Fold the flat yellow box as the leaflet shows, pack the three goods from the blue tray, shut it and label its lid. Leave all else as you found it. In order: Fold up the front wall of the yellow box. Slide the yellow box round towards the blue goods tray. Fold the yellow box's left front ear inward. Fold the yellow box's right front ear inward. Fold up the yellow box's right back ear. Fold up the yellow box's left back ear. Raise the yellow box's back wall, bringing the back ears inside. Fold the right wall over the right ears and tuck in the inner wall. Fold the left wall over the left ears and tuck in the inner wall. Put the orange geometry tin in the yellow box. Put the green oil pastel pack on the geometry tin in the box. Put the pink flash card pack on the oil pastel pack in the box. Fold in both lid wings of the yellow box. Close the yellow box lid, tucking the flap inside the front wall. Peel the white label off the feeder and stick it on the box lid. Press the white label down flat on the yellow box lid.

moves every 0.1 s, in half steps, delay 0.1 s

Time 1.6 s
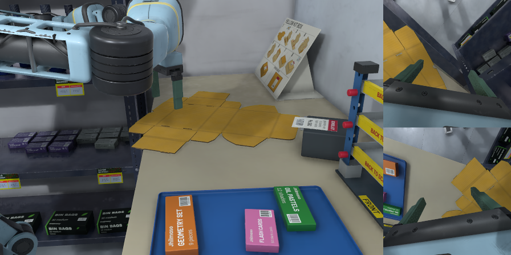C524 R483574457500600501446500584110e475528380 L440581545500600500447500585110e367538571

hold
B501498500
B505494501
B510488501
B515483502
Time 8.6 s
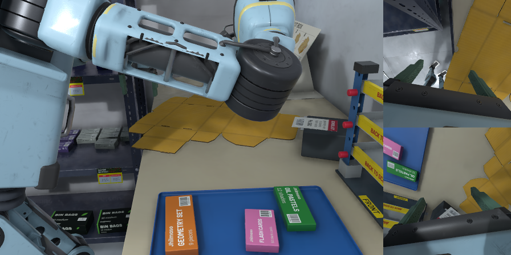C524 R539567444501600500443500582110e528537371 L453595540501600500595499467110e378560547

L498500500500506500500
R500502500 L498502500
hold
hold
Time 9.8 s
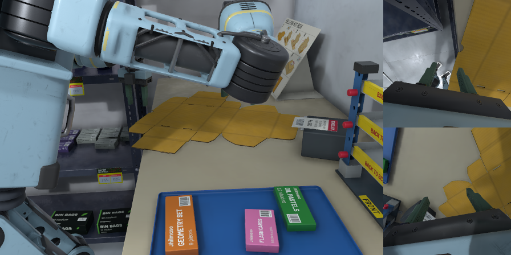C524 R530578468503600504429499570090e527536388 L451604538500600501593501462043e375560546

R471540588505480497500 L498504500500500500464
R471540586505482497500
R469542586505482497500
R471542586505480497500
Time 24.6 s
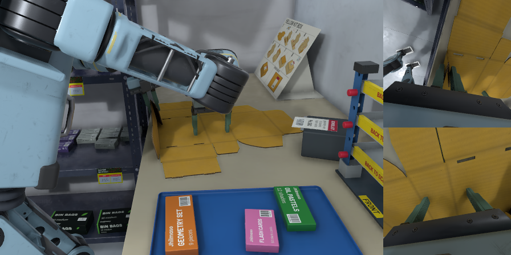C524 R513613494498599514401500486090e515549409 L469603518518598503597482513015e388559546

R498508498 L493500495499500506496
R499492496500500500500 L492502499
R501474494 L494502501
R501472496
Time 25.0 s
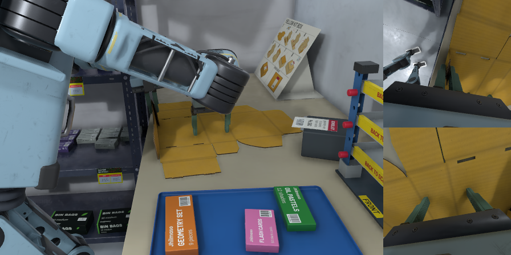C524 R513613494498599514401500486090e515549409 L468603516510599502599490514009e392560546

L496502497
R497504493500494502500 L491502482500498502500
R498510489500490502500 L485502469500494502500
R498516489500492500500 L487502469500492500500
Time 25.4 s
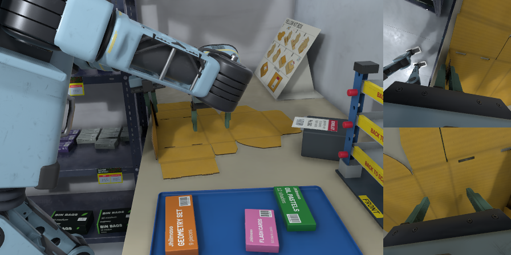C524 R513609493497599514401500484090e516548408 L467603515510599502598490514009e391560545

R499518496 L493502479500492500511
R500520500 L505500493
R500522500 L516500503498500500522
L517498509
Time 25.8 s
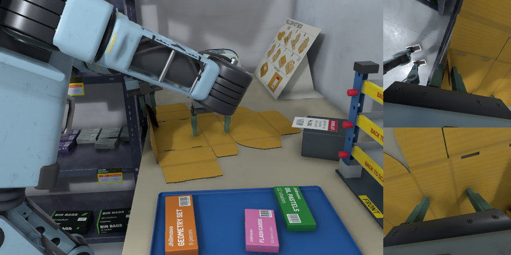C524 R513613491497599514402500481090e516550407 L466603510510599503598490519021e392562544

L512498512500500500518
L511498520
R496506497 L508500526
R490474488498500500500 L502500539
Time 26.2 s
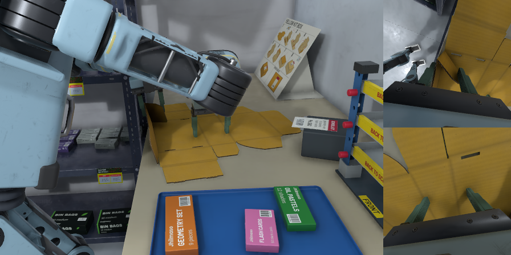C524 R513613491497599514402500481090e516550407 L468603513510599502598490519053e394561544

R479438478496500499500 L496498550
R473412477498500498500 L488492559501500496500
R468414472496500497500e523466484 L490492561501500494500
R453432464e519474483 L526496549498500498500
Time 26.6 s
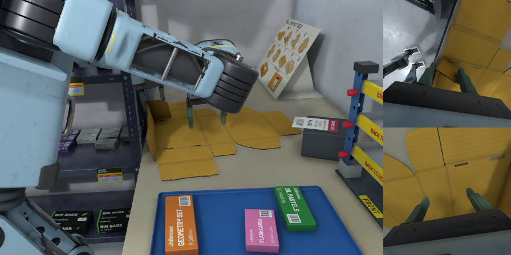C524 R509602488498599513402501481090e519546404 L468602523511599502598489519052e389558548

R439452455496500499460 L570502532493500503500
R429470450496500497460 L593504524491500505500
R425480449496500497460 L594504518493500505500
R419486448496500499460 L590504505493500503500
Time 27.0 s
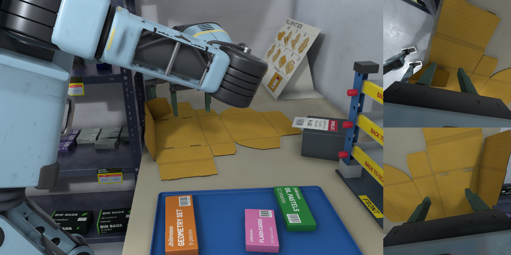C524 R497590478500599510402502481076e522543400 L480602532510599499598490519052e398556547

R419486448496500499500 L588506484493500503538
R419486448496500497500e495504505 L576508456493500505500
R419486450496500497500e501486516 L562508433493502505500
R421486450496500499500e506470525 L554514422495502503500
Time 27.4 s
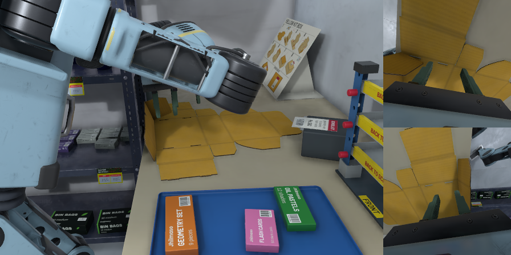C524 R479587467502600508402504481036e521546399 L498603528507600493598495520075e417554539

R419486450496500499500e505468533 L545522422495500503500
R419488450496500499500e499466542 L533532437493500505500
R425498451496500499500e494466548 L520540453493500505500
R450534461496500499500e493486529 L508538475
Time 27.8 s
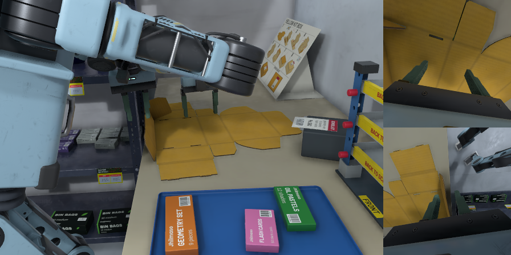C524 R462584455504600506402505481036e521539406 L508608513503599488598499519090e429554528

R476570474496500497500e491518505 L503530492
R496588487496500497500 L502520500
R509592493496500499500 L500516498
R513580496496500499500
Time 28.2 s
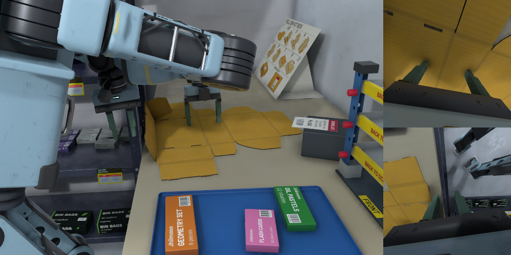C524 R455596449506600503402506481036e519541409 L510613510503599487598500519090e431556525

R511560498
R506532501 L496516499498500502500
R504512501
hold
